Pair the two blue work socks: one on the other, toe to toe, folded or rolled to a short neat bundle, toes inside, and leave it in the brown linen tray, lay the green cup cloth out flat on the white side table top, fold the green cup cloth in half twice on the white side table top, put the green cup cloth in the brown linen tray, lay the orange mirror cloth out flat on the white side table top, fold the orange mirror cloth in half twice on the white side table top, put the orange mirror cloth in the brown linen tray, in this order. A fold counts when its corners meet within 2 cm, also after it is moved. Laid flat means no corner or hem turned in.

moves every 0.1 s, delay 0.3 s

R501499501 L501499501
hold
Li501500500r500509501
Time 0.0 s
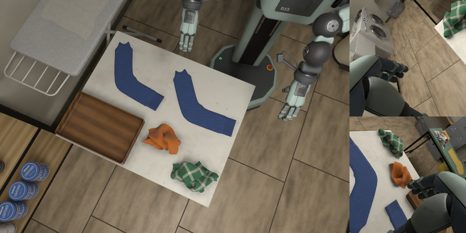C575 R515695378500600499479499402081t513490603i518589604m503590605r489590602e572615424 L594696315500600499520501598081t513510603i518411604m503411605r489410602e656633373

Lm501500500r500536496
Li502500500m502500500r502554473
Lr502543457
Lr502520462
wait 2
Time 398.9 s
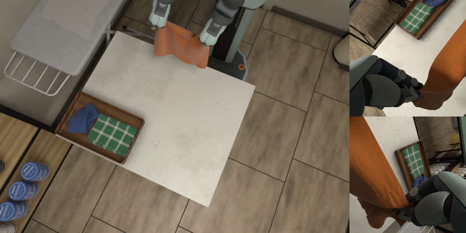C575 R487680384480590538470531410000t509536604i518540605m501543606r492536547e483612447 L527679367501594535551469580000t513462605i523459605m503460604r492464547e606616378

hold
Rt507520491i496493497
hold
hold
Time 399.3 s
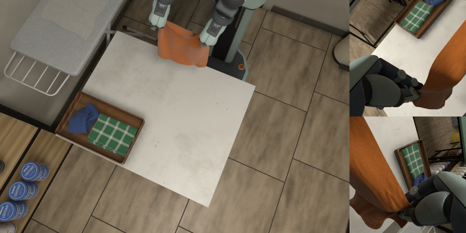C575 R487680383480590538470531410000t508537604i520537603m501543606r492536547e483612447 L527679367501593535551469580000t513462605i523459605m503460604r492464547e606616378

hold
hold
hold
hold
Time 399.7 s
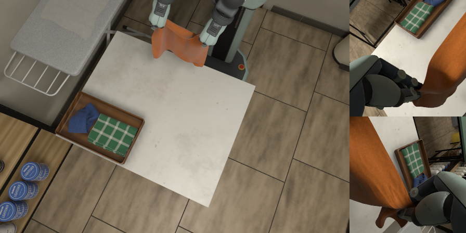C575 R487680383480590538470531410000t508537604i520537604m501543606r492536547e483612447 L527679367501593535551469580000t513462605i523459605m503460604r492464547e606616378

hold
hold
hold
hold
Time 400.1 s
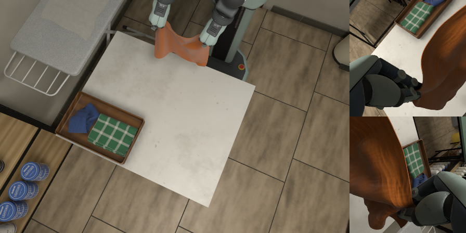C575 R487680383480590538470531410000t508537604i520537604m501543606r492536547e483612447 L527679367501593535551469580000t513462605i523459605m503460604r492464547e606616378

hold
hold
hold
hold
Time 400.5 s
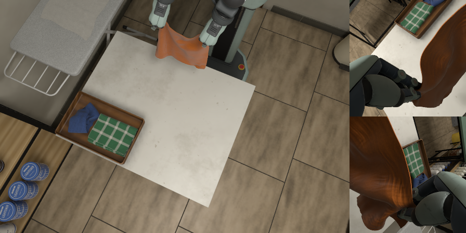C575 R487680383480590538470531410000t508537604i520537604m501543606r492536547e483612447 L527679367501593535551469580000t513462605i523459605m503460604r492464547e606616378

hold
hold
hold
hold
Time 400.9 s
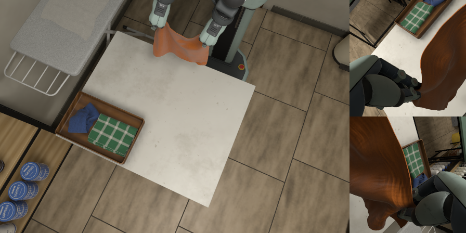C575 R487680383480590538470531410000t508537604i520537604m501543606r492536547e483612447 L527679367501593535551469580000t513462605i523459605m503460604r492464547e606616378

hold
hold
hold
hold
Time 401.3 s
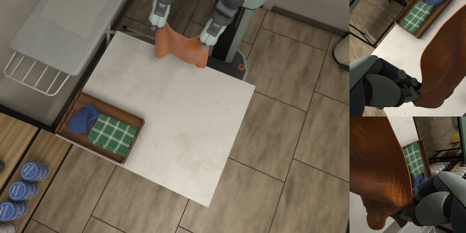C575 R487680383480590538470531410000t508537604i520537604m501543606r492536547e483612447 L527679367501593535551469580000t513462605i523459605m503460604r492464547e606616378

hold
hold
hold
hold
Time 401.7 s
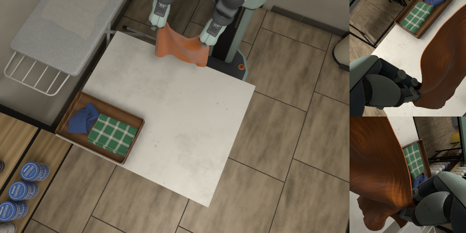C575 R487680383480590538470531410000t508537604i520537604m501543606r492536547e483612447 L527679367501593535551469580000t513462605i523459605m503460604r492464547e606616378

hold
hold
hold
hold
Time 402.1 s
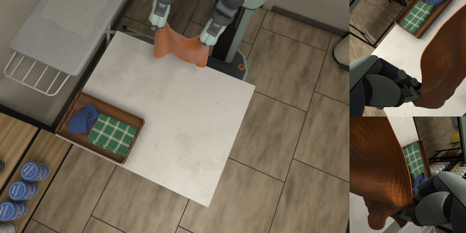C575 R487680383480590538470531410000t508537604i520537604m501543606r492536547e483612447 L527679367501593535551469580000t513462605i523459605m503460604r492464547e606616378

hold
hold
hold
hold
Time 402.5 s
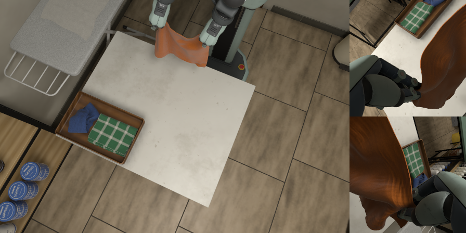C575 R487680383480590538470531410000t508537604i520537604m501543606r492536547e483612447 L527679367501593535551469580000t513462605i523459605m503460604r492464547e606616378

hold
R506505511504499501500 L505505510503500498500e500504495
R511510521508498501500 L510511520506500496500
R515515529512498502500 L514517528508500495500
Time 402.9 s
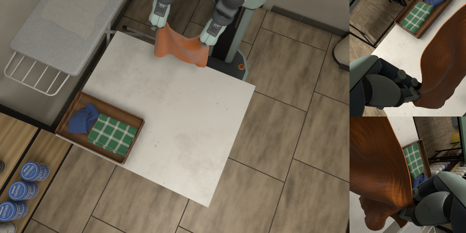C575 R487680383480590538470531410000t508537604i520537604m501543606r492536547e483612447 L527679367501593535551469580000t513462605i523459605m503460604r492464547e606616378

R517518535514497502500 L516519533510501494500
R519520538515497502500 L518522535512501493500
R518520537514497502500 L517522535512500492500
R518522535514496501500 L516523534511500492500
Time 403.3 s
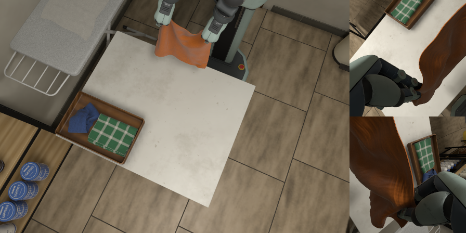C575 R492686395476583551472544415000t508537604i520537604m501543606r492536547e485611447 L532685378508589546549457576000t513462605i523459605m503460604r492464547e607618375

R516524533513496501500 L515525532510500493500
R512531526510497501500 L512532524508500495500
R508538517507498500500e496514471 L508539515505500497500e489522482
R504544508e493520465 L504544507e486525482
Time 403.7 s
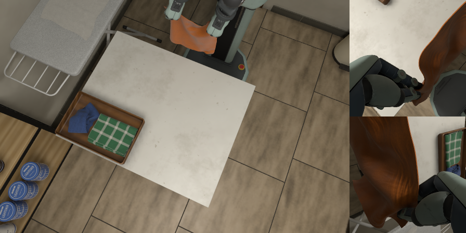C575 R499695410471570565475560424000t507537604i520537604m501543606r492536547e487611443 L538695392517579559543440567000t513462605i523459605m503460604r492464547e606622370

R500545501e495522464 L501544500
R497543493499500500500e498524465 L498543493499500501500
R494538485497500501500e499525468 L494538485498500502500
R489530476496500501500 L490530475497500502500
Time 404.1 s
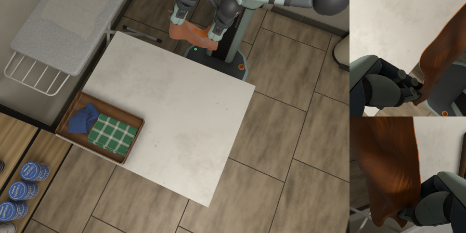C575 R501713414470566569477565428000t507537604i520537604m501543606r492536547e485618430 L540713396519575563541436565000t513462605i523459605m503460604r492464547e600631364

R485523468495500502500 L486522467496500503500
R483518464494500502500 L484518463495500503500
R483518463494500501500 L484518463495500503500
R483518464494501501500 L484518464495500503500
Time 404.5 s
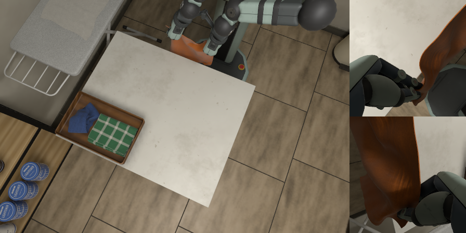C575 R496726404469568566475561425000t507537604i520537604m501543606r492536547e485627419 L536726386517578560543439567000t513462605i523459605m503460604r492464547e596639360

R483519464494501501500 L484519464495500503500
R483519465494501500500 L485520464495500504500
R483520465493501499500 L485521464494500504500
R484521466493502499500e493524489 L485521465494500504500
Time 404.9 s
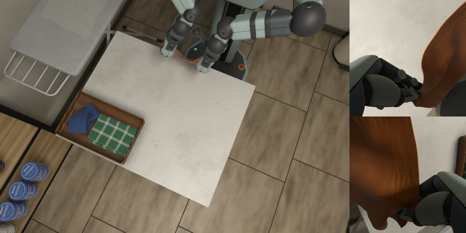C575 R489734388469573561474555420000t508537604i520537604m501543606r492536547e485634413 L529735370514582555545445570000t513462605i523459605m503460604r492464547e592644359

R484521466492502499500 L485520465494500504500
R483522466492502498500 L485521464494499503500
R483521466492502498500 L485521465495499503500
R484520468493502498500 L486521468495500504500
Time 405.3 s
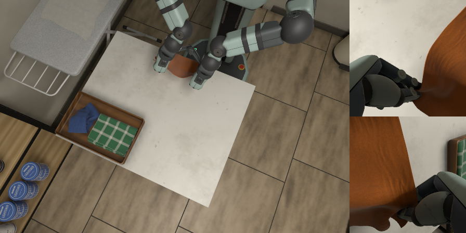C575 R481743373471579554472547416000t508537604i520537604m501543606r492536547e483643408 L522744354510587548548454574000t513462605i523459605m503460604r492464547e587652358

R486519470493502498500 L488520469495500504500
R489516476494501499500 L490516476495500503500
R491514481495501499500 L492514481496500502500
R493513485495501498500 L494513485496500502500
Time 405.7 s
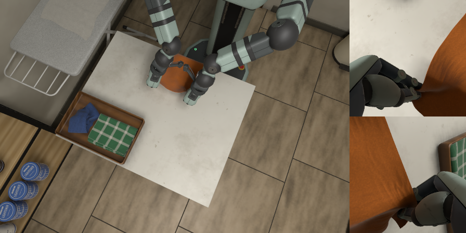C575 R474752358476585547471540413000t508537604i520537604m501543606r492536547e482653404 L516753339506591542550461578000t513462605i523459605m503460604r492464547e581661358

R493513486495501498500 L495513485497500502500
R493512487495501498500 L495512486497500503500
R495510488496501498500 L495510488497500502500
R497506493 L497506493
